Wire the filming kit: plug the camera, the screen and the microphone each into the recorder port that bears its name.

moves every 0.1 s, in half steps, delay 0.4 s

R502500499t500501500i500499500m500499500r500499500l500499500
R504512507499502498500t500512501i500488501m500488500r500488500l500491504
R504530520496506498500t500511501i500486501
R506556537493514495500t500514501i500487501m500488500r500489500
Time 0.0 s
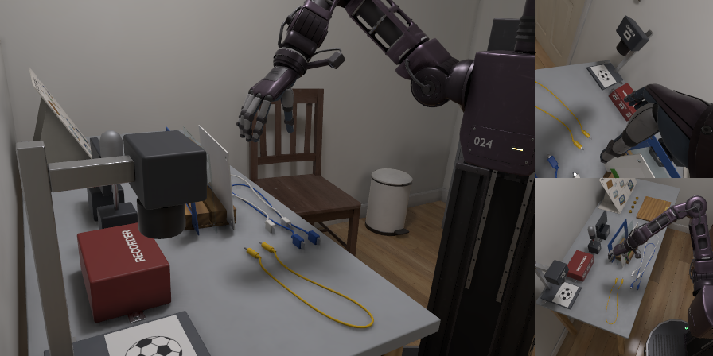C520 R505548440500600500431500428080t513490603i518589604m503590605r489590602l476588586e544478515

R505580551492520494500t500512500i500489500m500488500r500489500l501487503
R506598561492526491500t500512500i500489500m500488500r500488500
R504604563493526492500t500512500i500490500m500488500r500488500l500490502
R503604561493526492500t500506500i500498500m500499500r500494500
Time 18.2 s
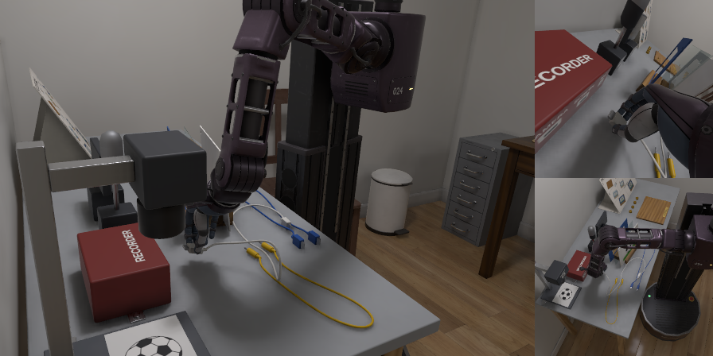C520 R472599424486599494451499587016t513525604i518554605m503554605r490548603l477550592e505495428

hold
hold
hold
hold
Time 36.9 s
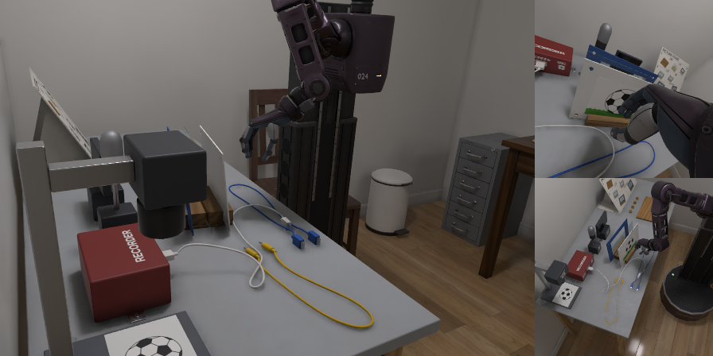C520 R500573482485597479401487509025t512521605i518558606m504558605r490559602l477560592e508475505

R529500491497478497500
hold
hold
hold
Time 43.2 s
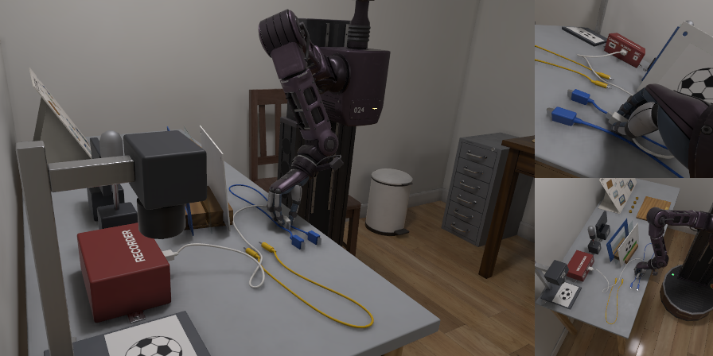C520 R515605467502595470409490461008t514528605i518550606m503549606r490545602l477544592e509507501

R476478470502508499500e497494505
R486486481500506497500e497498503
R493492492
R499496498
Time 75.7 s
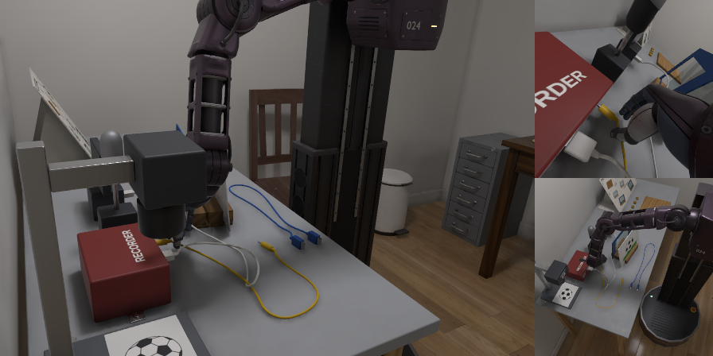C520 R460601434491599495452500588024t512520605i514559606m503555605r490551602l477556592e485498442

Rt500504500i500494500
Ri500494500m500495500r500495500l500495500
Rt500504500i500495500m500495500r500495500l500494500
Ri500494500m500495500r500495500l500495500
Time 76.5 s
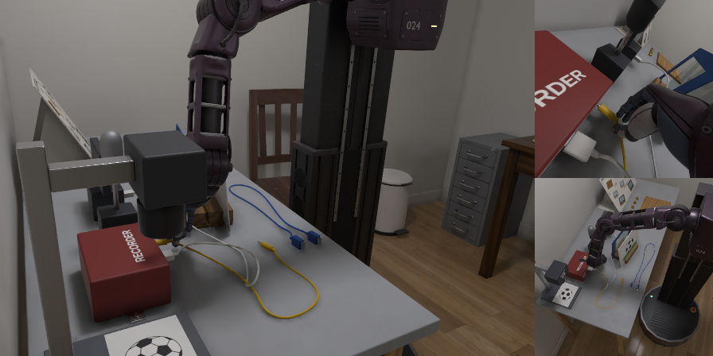C520 R460601434491599495452500588009t513527604i518549606m503549605r489549602l477550592e485498442

Rt500508500i500500499m500495500r500495500
Rt500509499i500500499
Rt500511499i500500499
Rt501513496i500489497m501497499
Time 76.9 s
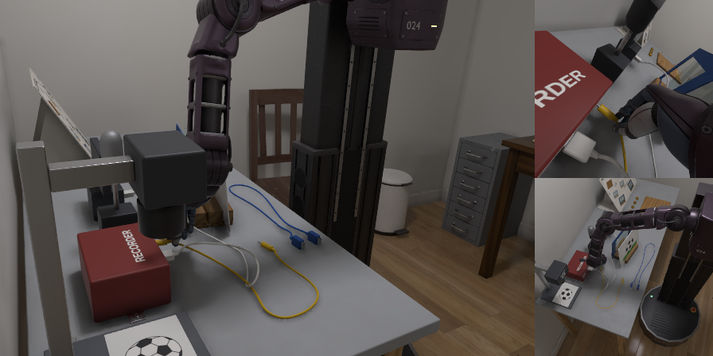C520 R460601434491599496452500588003t512528605i518546607m503542606r489542603l477543592e485498442

Rt502520492i499485494m501496497
Rt503527489i498481492m501494496
hold
R499498498
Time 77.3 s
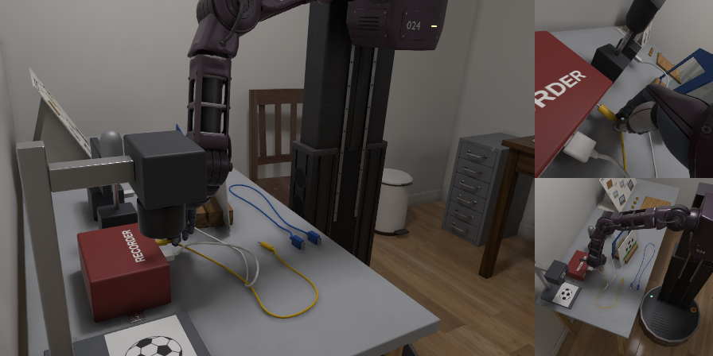C520 R460601434491599495452500588000t512531606i518546607m503538606r489538603l477540592e485498442

R497498497
R493498495
R492498494
R489498491498500501500
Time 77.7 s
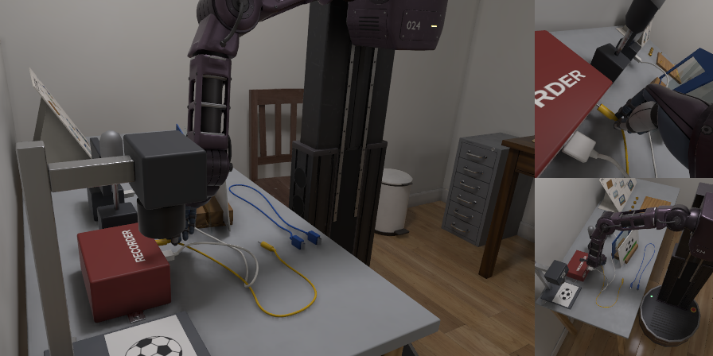C520 R460601434491599495452500588000t513533606i519546607m504536604r489538603l477540592e485498442

R487496488
R484496488
R484496488
R482496489
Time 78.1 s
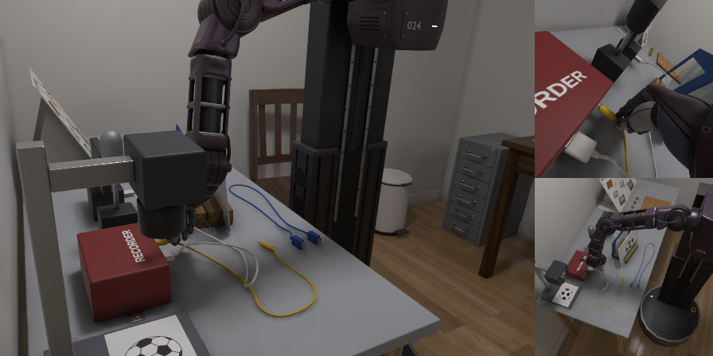C520 R460601434491600496452500588000t512533606i518546607m504536604r489538603l477540592e485498442

R481494487m500496498
hold
R484496488
Rt505525490
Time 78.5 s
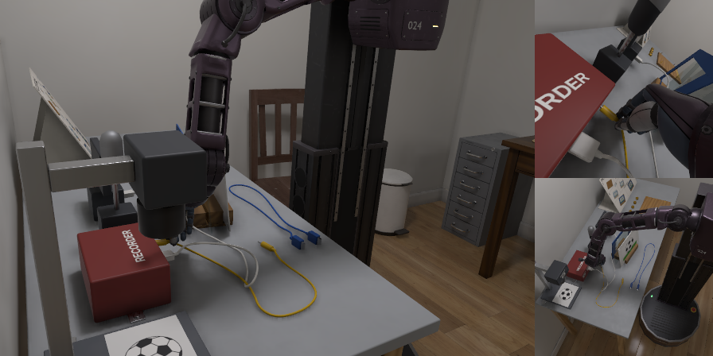C520 R459601433492600496452500588000t510533606i518546607m504536604r489538603l477540592e486499442

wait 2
R495500497
R500500500
R504500502
R507500502
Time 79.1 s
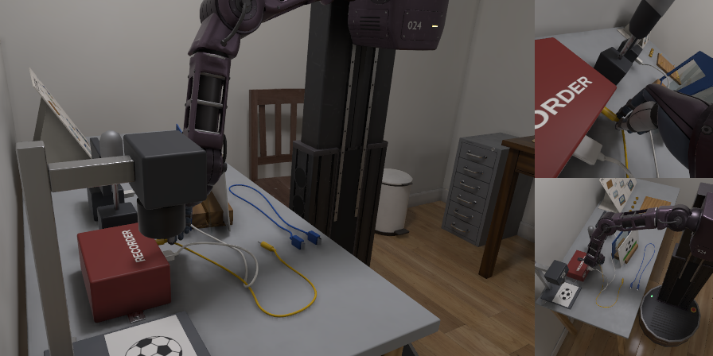C520 R458600432491600496452500588000t510533606i518547607m503537604r489538603l477540592e486499442

R505498503
hold
hold
hold
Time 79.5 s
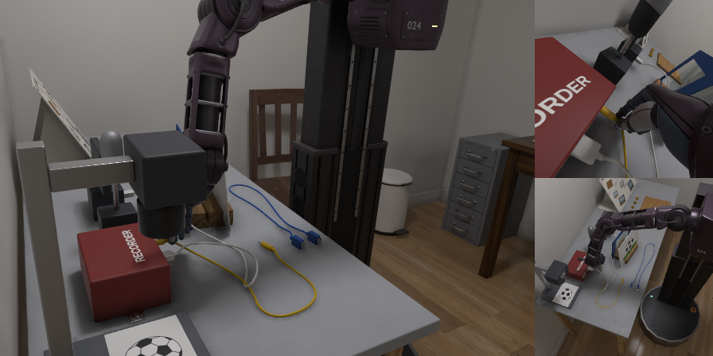C520 R458600433491599495452500588000t510534606i518546607m503536604r489538603l477540592e485498442

hold
R504500499
R506500500
hold
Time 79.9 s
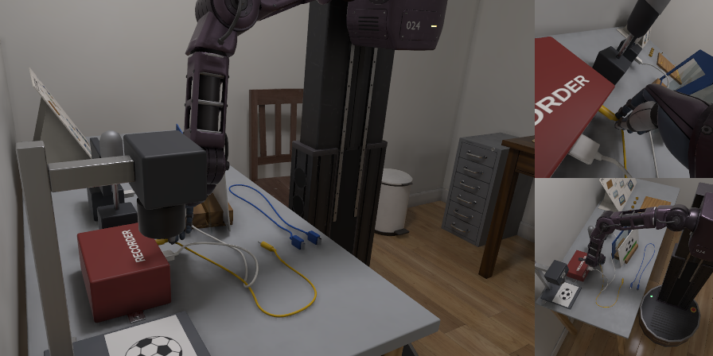C520 R459600433491599495452500588000t511534606i519546607m503536604r489538603l477540592e485497443

hold
Ri497481492m501497498
Rt502515494i498488496m500502500r500505500l499504500
Rt501500498i499500498m500512501r498515502l498512501
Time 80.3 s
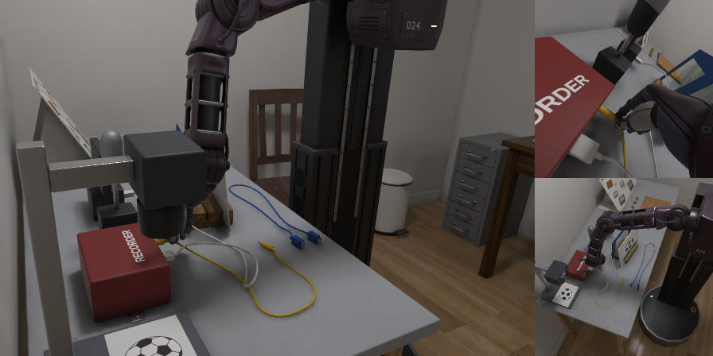C520 R459600433491599495452500588000t512534606i519547607m503536604r489538603l477540592e485497442

Rt501489499i499509499m499517502r499515500l499519501
Rt500486499i499509498m500517501r500513499l500513500
Rt500486499i500511498m501512500r501508499
Rt500493500i499505500m501506500l501503499
Rt500499500
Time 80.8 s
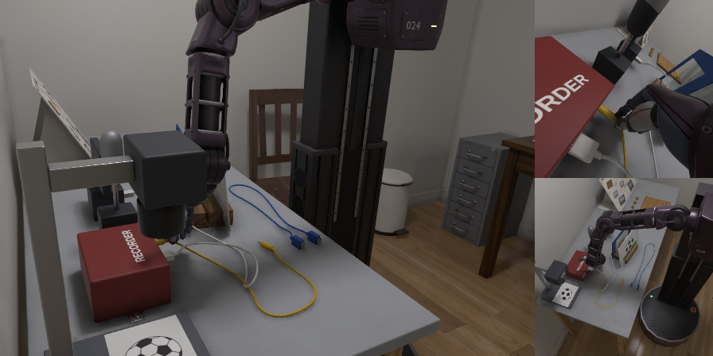C520 R459600433491599495452500588000t512535605i519547607m503539604r489543603l476544592e485497443

Ri500499500
R503496500
R503490500i500499500
R504482502
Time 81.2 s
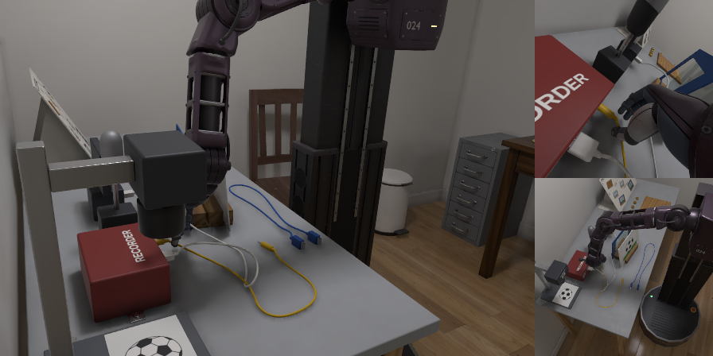C520 R459600433491599495452500588023t512521604i518558605m503556605r489556602l477557592e485497442

R510474505
R515466508
R519464510
R515474508
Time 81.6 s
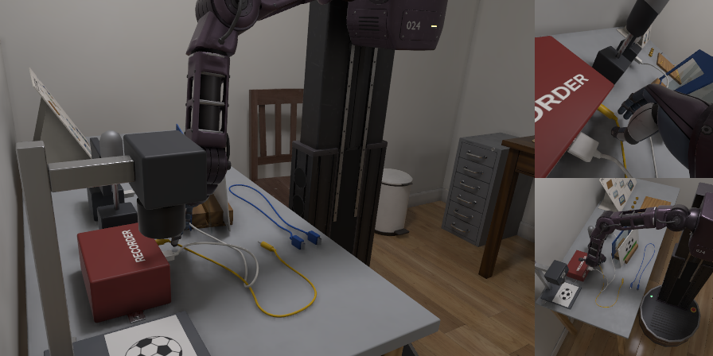C520 R459600433491599495452500588022t512522604i518557605m503557605r489557603l477559592e485497443

hold
R503498500
hold
hold
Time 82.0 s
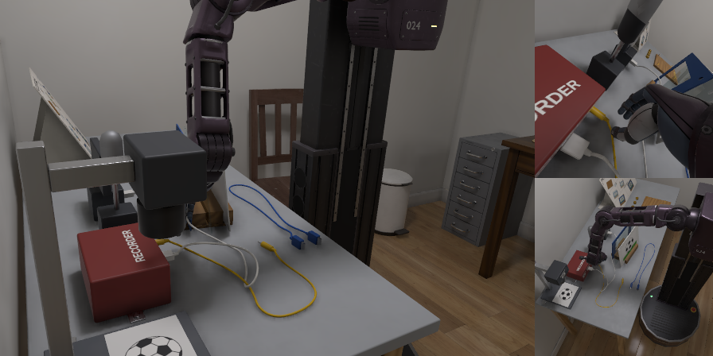C520 R461594434491599495452500588022t512522604i518557605m503557605r489557603l477559592e482491444

hold
R506490489500500503500t500495500i500505500m500505500r500505500l500505500
R509484474498500507500
R514484453495500510500
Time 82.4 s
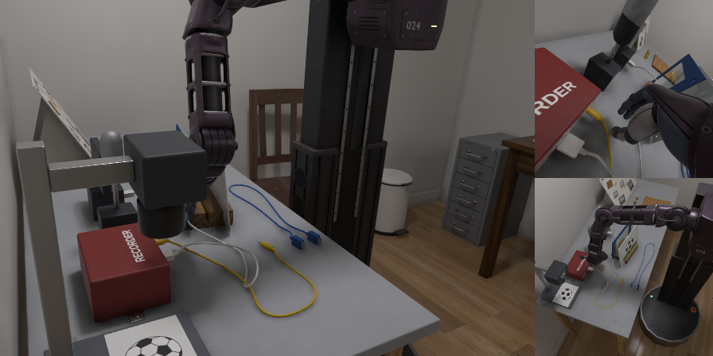C520 R462593434491599495452500588022t512522604i518557605m503557605r489557603l477559592e481489444

R515492439493500514500
R512502441492502512500
R504510456494504511500
R499512474
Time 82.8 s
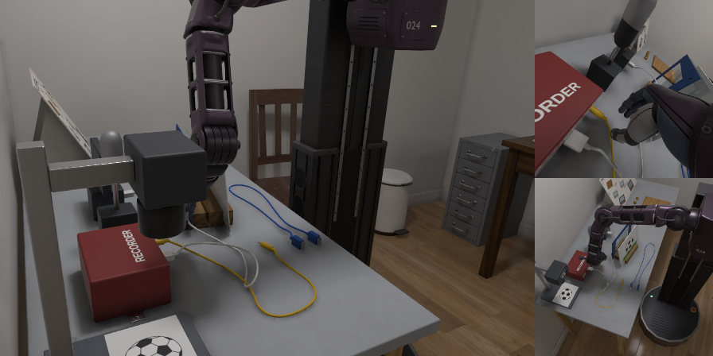C520 R463591431488599494452499588030t512518604i518561605m503561605r489561603l477563592e481489444

R497508487
R499504496498500501500
hold
hold
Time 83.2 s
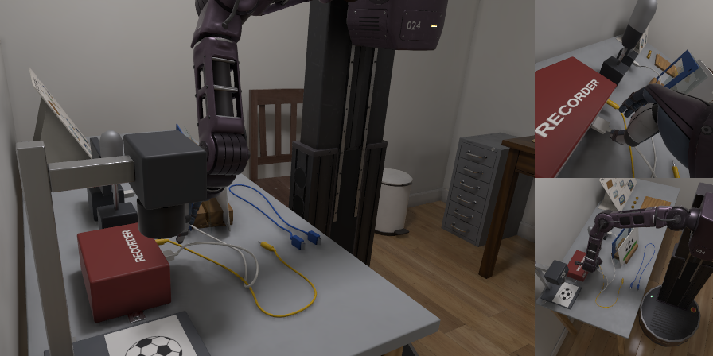C520 R464592421481598490453500589032t512517604i518562605m503561605r489562603l477564592e485493441

hold
R492512497
R483526493
R482534492
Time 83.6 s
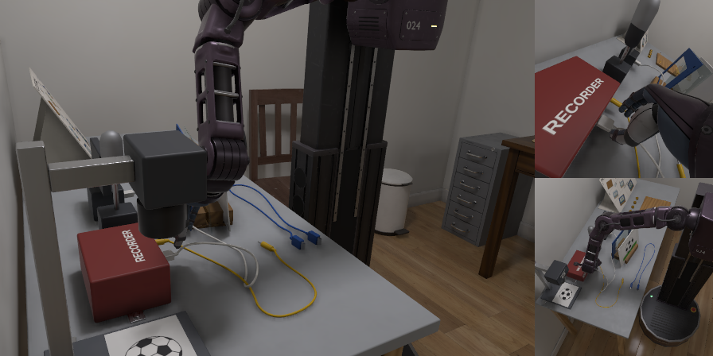C520 R463593420480597490454500589032t512517604i518562605m503561605r489562603l477564592e486495440

R486532493
R493522498
R499512498
hold
hold
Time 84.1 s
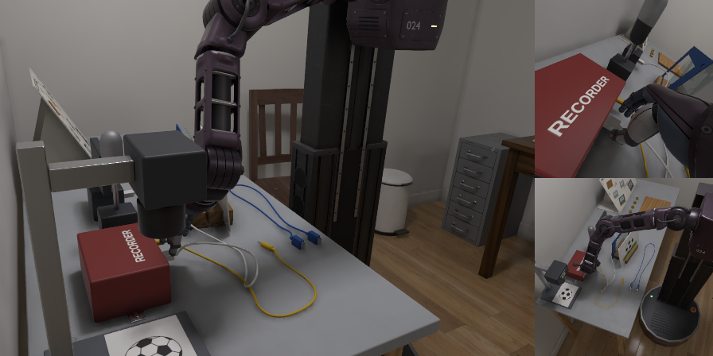C520 R461597419480598490454500589032t512517604i518562605m503561605r489562603l477564592e489500439

hold
Rt500505500i500495500m500495500r501494500l500497500
hold
Rt500505500i500495500m500495500r500494499l500497500
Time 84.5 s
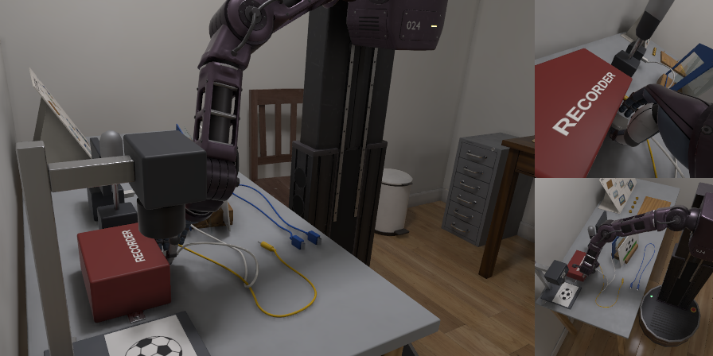C520 R459600418480598490454500589032t512517604i518562605m503561605r489562603l477564592e491503439

Rt500504500i500494500m500494500r500494499l500496500
Rt500504500i500495500m500495500r500494500l500495500
Rt500504500i500494500m500494500
Rt500501500i500499500m500499500r500495500l500493500
Rt501509497i500495498m500497498l500492500
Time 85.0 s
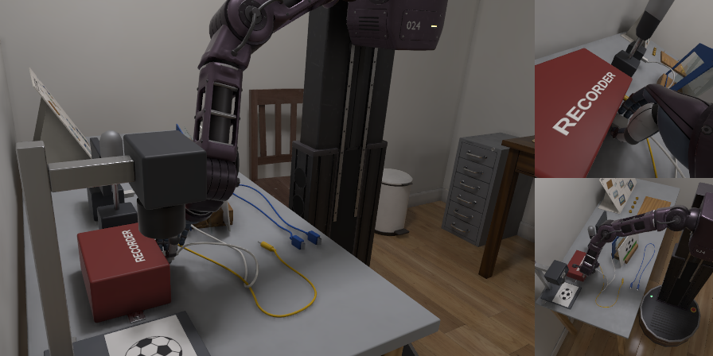C520 R460600418480597490454500589023t512522604i518557605m503557605r490556602l477561592e491503439

Rt502518494i500491496m500496497
Rt502523492i499488496m500494497
Rm501493497
Ri499488496r500499500
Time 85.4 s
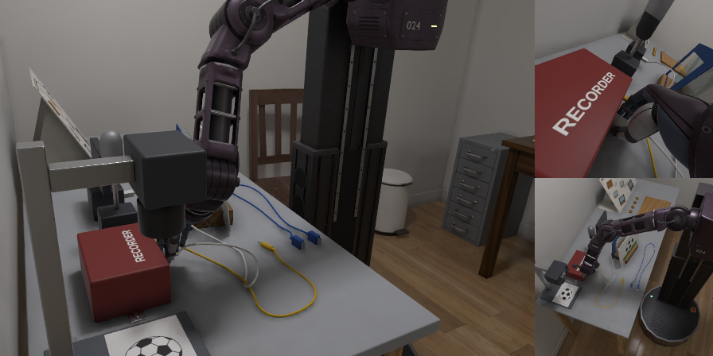C520 R460600418480597490454500589018t513522605i518553606m503553606r490550602l477556592e491503439

hold
hold
hold
hold
hold
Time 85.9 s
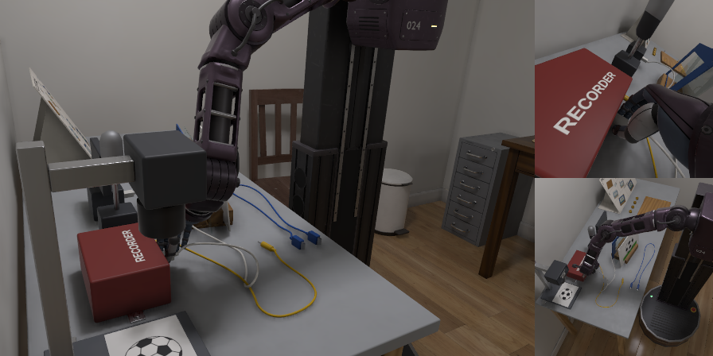C520 R460600418480597490454500589016t513525604i517553605m504554605r490548602l477549592e491503439

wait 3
R501496502
hold
hold
Rr500497499
hold
Rt502522492i500487496m500492498l500499500
R500498500
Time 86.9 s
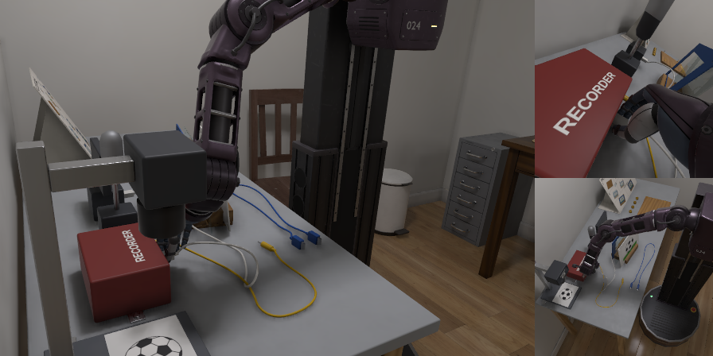C520 R460600418480597490454500589016t512525604i517553605m504554605r490548602l477549592e491503439

R497498497
R496498495t503523492i499486495m500491497l500498500
R493498492
R492498491
hold
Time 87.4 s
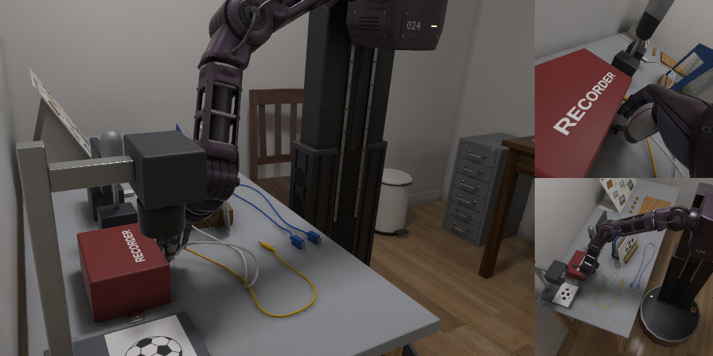C520 R460600418480598490454500589016t512525604i518552606m504553606r489547602l477548592e491503439

hold
R492498491
R491498489
R490498485
